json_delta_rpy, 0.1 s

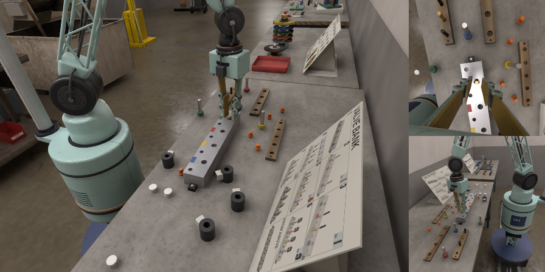R 296 -457 81, 0 0 -100, -26 -97 0, 31. Base. Camera -501 -730 582, 73 36 -59, 40 -92 -7

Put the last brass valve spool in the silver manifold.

{"arm": {"position": {"x": 14.3, "y": 5.2, "z": 12.3}}}
